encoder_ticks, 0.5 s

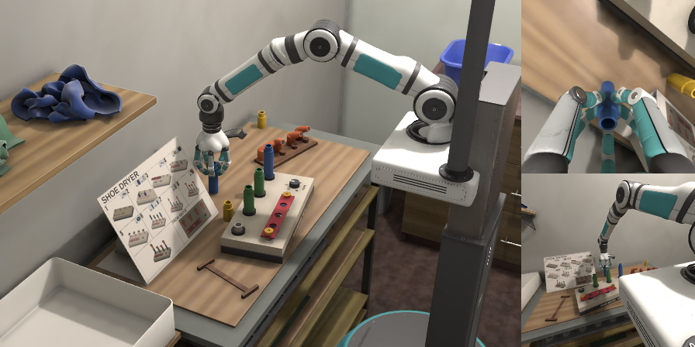R joints -12 60 69 0 50 -65, 710 145 99, 0 0 -100, 22 98 0, 27, tips 0 -20 147, 19 -6 147, 12 17 147, -13 18 146, -21 -6 146. Torso joints 788. Base. Camera -364 1903 1370, 39 -75 -53, -89 -46 0
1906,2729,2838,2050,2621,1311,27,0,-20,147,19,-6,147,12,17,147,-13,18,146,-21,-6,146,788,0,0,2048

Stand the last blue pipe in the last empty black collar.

1844,2606,2957,2049,2625,1373,11,0,-7,140,3,-1,138,1,2,137,-4,6,138,-6,-2,138,788,0,0,2048
